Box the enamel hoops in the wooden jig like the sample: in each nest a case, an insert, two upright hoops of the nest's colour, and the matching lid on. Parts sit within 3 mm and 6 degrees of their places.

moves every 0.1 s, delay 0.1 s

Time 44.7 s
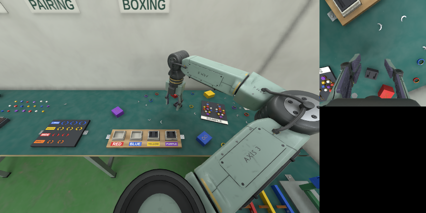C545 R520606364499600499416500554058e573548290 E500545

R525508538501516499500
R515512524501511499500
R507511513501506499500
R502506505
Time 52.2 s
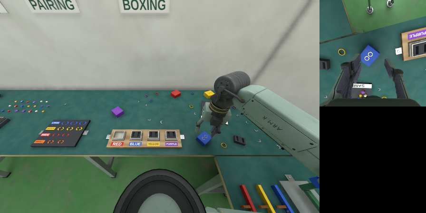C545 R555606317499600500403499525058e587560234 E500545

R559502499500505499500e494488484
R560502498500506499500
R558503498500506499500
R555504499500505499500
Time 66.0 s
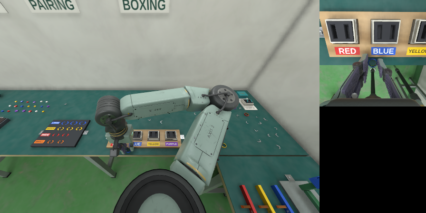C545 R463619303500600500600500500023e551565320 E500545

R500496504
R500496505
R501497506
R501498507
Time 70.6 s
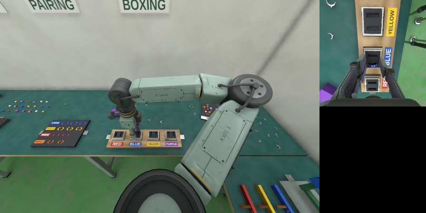C545 R469614320500600500501500400032e558549309 E500545

R535486513500497499500
R550491518500496499500
R556495519500496498500
R559496520500496498500
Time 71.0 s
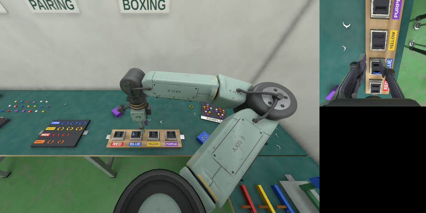C545 R482608325501600500504500400032e568551299 E500545

R560497521500496498500
R560498521500496498500
R559498521500496497500e515501467
R560498521500496497500e511491466
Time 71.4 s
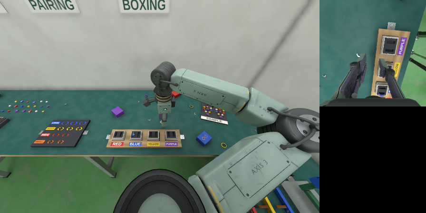C545 R507606334503600500510500401032e580558284 E500545

R560498521501497498500e509495470
R560499522501497498500
R560500522501496498500
R560500522501496498500
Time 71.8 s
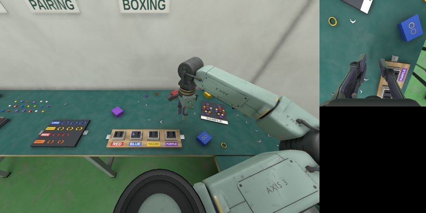C545 R533605343505600501515500401032e584557272 E500545

R560500521501497497500
R560500521500497497500
R559500522500496498500
R561501523501496498500
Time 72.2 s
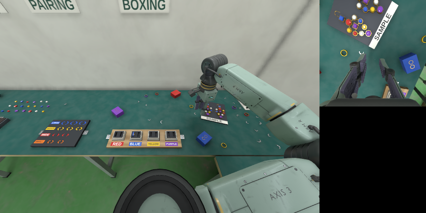C545 R558605352507600501520500402032e586560268 E500545

R560501522501496497500
R560501522501496497500
R559502522501496498500
R559502523502496498500
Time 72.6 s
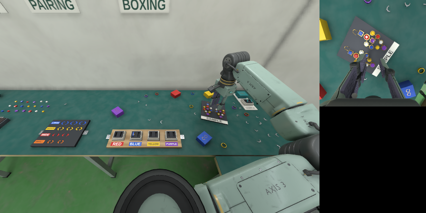C545 R584606361509600502526499403032e585561271 E500545

R560502523502496497500
R557503522501496497500
R556504521501496497500
R544506518501497497500
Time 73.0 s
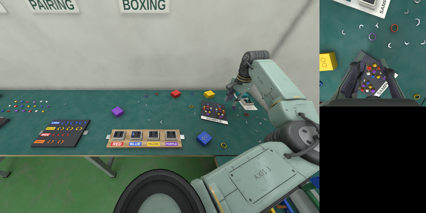C545 R609607370510599503531500405032e582562282 E500545

R529509512501497497500
R515509508
hold
hold
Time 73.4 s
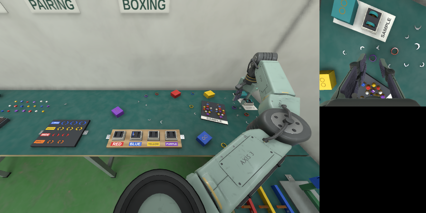C545 R623610375512599504535500406032e577564291 E500545

hold
hold
R499508499
R497516498
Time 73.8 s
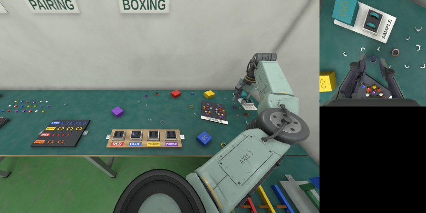C545 R623610375513599504535500406032e577564291 E500545

R497523498
R499523499
R500518499
R500510500
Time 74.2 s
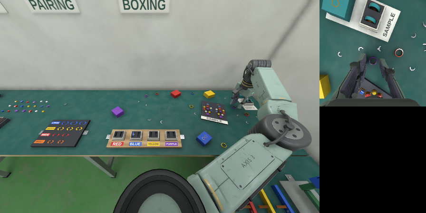C545 R622618374513599505535500406032e579568289 E500545

R500504500
R500502500501500500489
R500502500
R500501500500500500500
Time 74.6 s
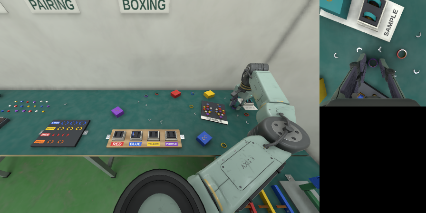C545 R622621374513599505535500406032e580570288 E500545

hold
R500498500
R500487500
R499476500
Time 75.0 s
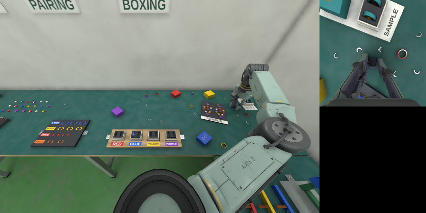C545 R622622374513599505535500406023e580570288 E500545

R493472497500498500500
R484475493500496501500
R469481486499492501500
R455488479499488501500
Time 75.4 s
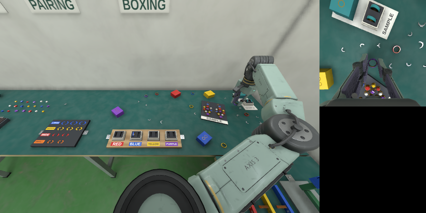C545 R619611373513599506538500407023e580564286 E500545

R447493476499487501500
R444495475499488502500e510500468
R443496475499488503500e508503472
R444497475498488503500
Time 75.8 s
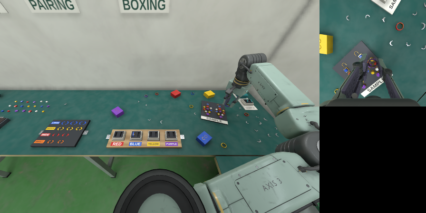C545 R598607364511599507553500415023e586562271 E500545

R444497475498488502500
R443498475498488502500
R444498475499489502500
R444499476498489502500
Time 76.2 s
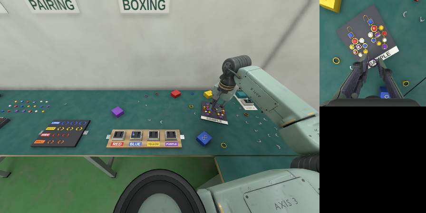C545 R574606353508599507567500426023e587562262 E500545

R443499476498489502500
R442499475498488502500
R443499475498488502500
R443500475498489502500
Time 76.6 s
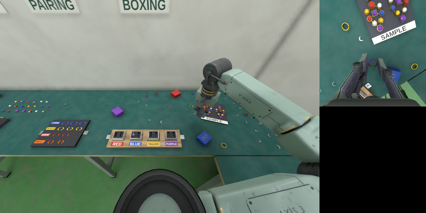C545 R550605342506600507579499438023e588561259 E500545

R442500475498489502500
R442500475499488502500
R442500475499488502500
R443501475498489502500
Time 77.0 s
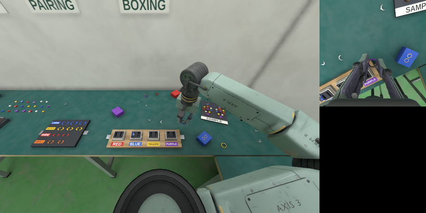C545 R526605331504600506588500452023e586559264 E500545

R444501476498489501500
R442501475498488501500
R442501475498487502500
R443501476498488502500e474484544
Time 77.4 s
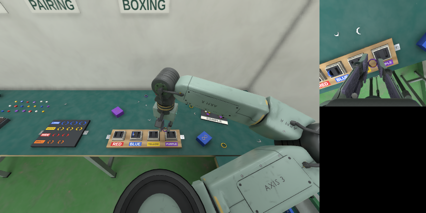C545 R503605320502600504595499468023e581555278 E500545

R443502476498488501500e468481547
R444503476498487501500e462482548
R445504476498486501500e458494554
R451504479498488502500e457506552
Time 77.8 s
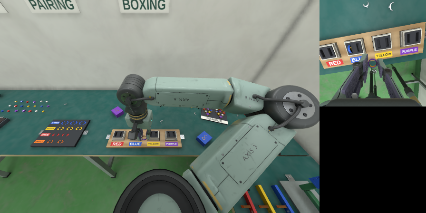C545 R479606310501600502599499486023e568547297 E500545

R464507485498490502500e466509538
R480510492499494501500
R491507496
R497502499
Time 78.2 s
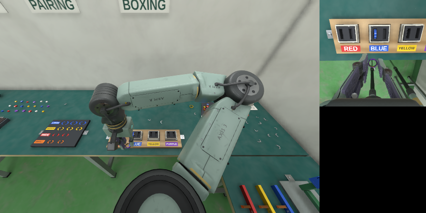C545 R464609303501600500600499500023e553548313 E500545

hold
hold
R500510500
R500519499
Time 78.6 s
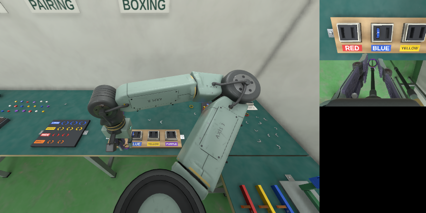C545 R463610303500600500600500500023e553548314 E500545

R499519499
R500514500
R500510500
R500507501
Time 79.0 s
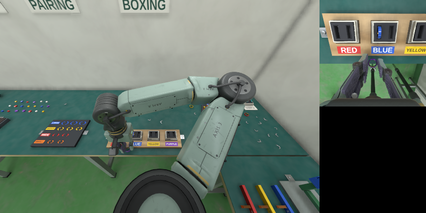C545 R463617303500600500600500500023e552551315 E500545

R500504503
R500501505
R500498504
R500496504
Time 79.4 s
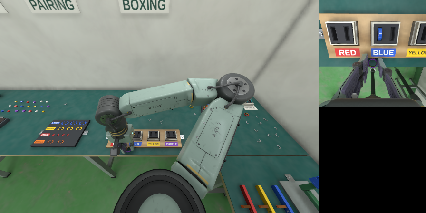C545 R463619303500600500600500500023e552552316 E500545

R500496505
R500497507500500500500
R501499507
R501500507
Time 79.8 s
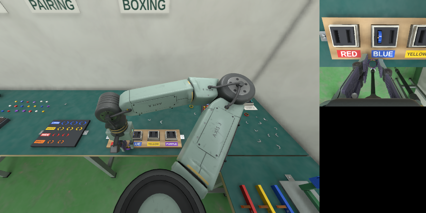C545 R463617305500600500600500500023e553552316 E500545

R501501507
R500501506
R500501504
R500499502
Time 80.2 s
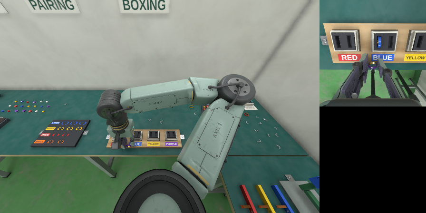C545 R463617308500600500600500500023e553552315 E500545

R500488500
R502477500500501500500
R510477502500510500500
R520482505500521500500
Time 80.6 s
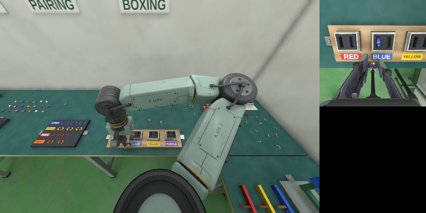C545 R463613308500600500600500500023e554551314 E500545

R531488507500530500500
R538492509500534500500
R541495510500535500500
R543496510500537499500
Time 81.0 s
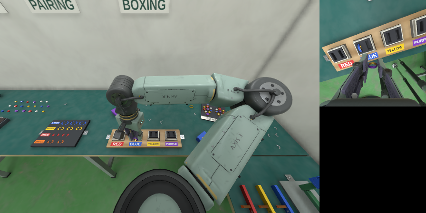C545 R475607311499600500592501462023e565548301 E500545

R542498510500536499500e525494453
R542499511500536500500e521494452
R542499510500536500500
R542500510500536499500
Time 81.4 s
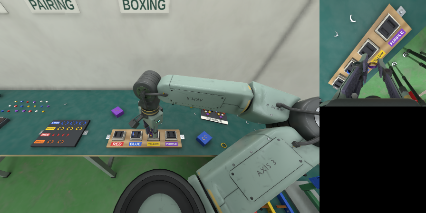C545 R493606316499600500560500420023e577546281 E500545

R537501509500534499500e513512472
R532502508500531499500e511515479
R522505505500523499500
R511507502500513499500
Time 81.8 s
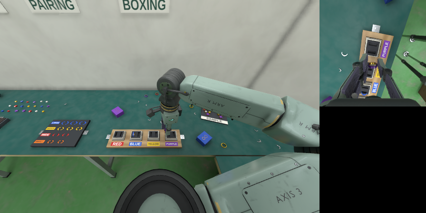C545 R509606320499600500513500401023e583549267 E500545

R503505501500506500500
R501502501
hold
hold
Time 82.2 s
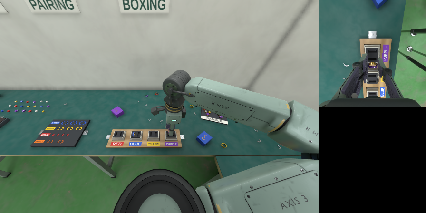C545 R512608320499600500500500400023e583549264 E500545

R500509501500499499500
R501518502
R500516501
R500509500
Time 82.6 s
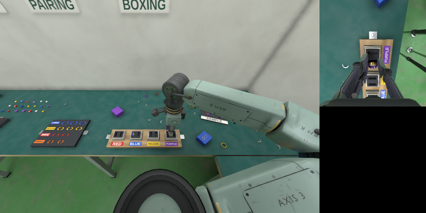C545 R513611321500600500501500400023e584551266 E500545

R500505500
R500505500
R500503500
hold
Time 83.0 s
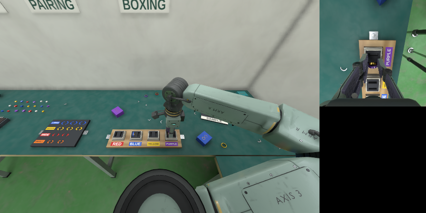C545 R512615321500600500501500400023e584552266 E500545

hold
R500500500500500500509
hold
hold
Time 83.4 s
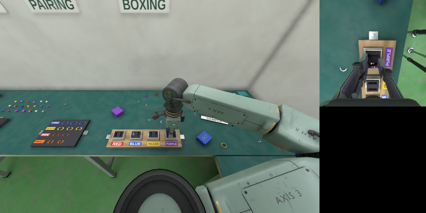C545 R513615321500600500501500400026e584552266 E500545

hold
R501494500500499500500
R504483499500497500500
R517478497501492499505
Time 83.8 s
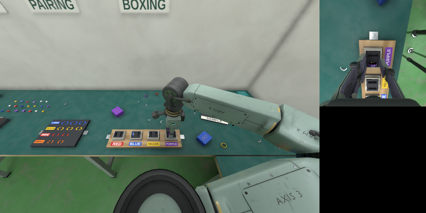C545 R513613321500600500502500400032e584552266 E500545

R536482494501483498500
R551489491500476497500
R559493490500473497500e507517450
R559497490501474497500e501508447
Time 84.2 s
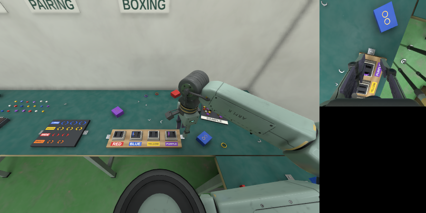C545 R529606318503600502528501404037e587556253 E500545

R561498489501474496500e497503445
R561499489501474496500e494503449
R561501489502474496500e493512457
R560503490502474497500e495522464
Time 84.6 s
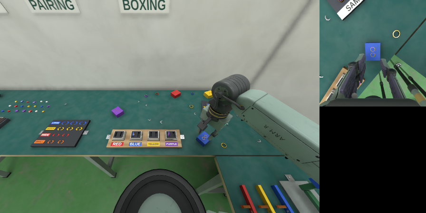C545 R555606314506600506562501422037e586559231 E500545

R557505491503474497500
R546508493503478497500
R529512495502484497500
R514511498501491498500
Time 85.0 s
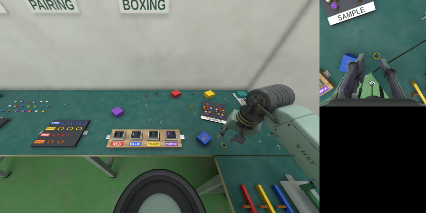C545 R576608310506599512585501447037e584570217 E500545

R504506500500497499500
hold
hold
R499508500
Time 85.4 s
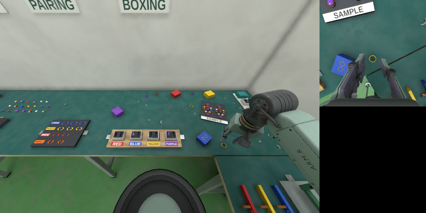C545 R578610310507599512587500451037e584573215 E500545

R499516499
R499519499
R500517500
R499515500
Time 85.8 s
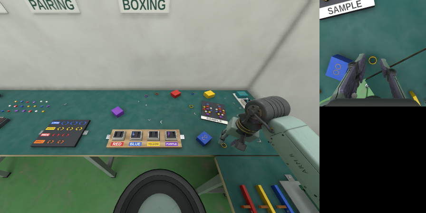C545 R578616310507599512587500451037e584575215 E500545

R499514500
R500510500
R501505500500500500484
hold
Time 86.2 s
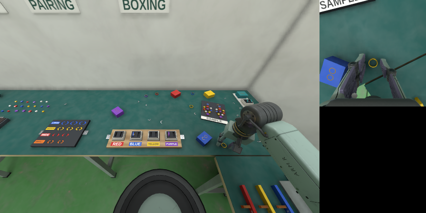C545 R578622310507599512587500451037e584578214 E500545

R500500500
hold
hold
hold
R500498500
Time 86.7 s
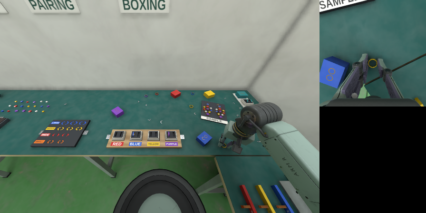C545 R578622310507599512587500451023e584579214 E500545

R500487500
R498475500
R490471499499498500500
R479474499499496500500
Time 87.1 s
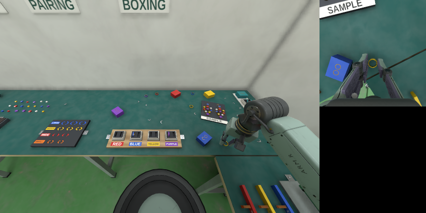C545 R577615310507599512587500451023e584576215 E500545

R462480499499494501500
R446487499498493501500
R437492501498492501500
R435495502498492501500
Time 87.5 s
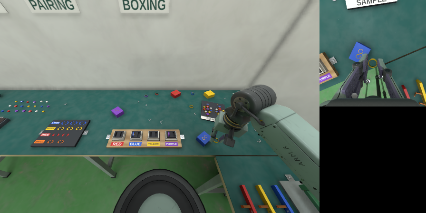C545 R559607309505599511591499459023e585569219 E500545

R437496503498492502500
R435497504498492502500e504477546
R436498505498492502500e501474551
R435499505498492502500
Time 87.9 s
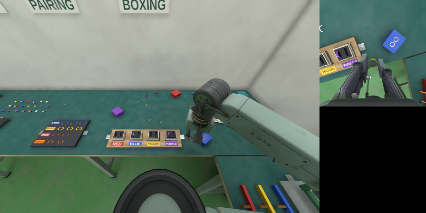C545 R532605310503600508595499470023e587561235 E500545

R435499505498492502500
R435500504498493501500
R434500502498493501500e479477573
R434501499498492502500e472490579
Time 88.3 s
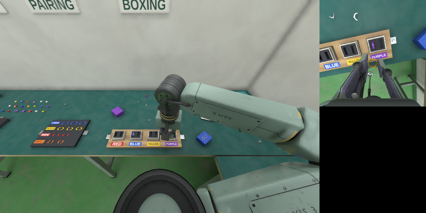C545 R504605312502600506598499481023e584549261 E500545

R436502495498492502500e469503580
R437503491498492502500e459504577
R440504486498492501500e454508572
R445506482498492501500e452504560
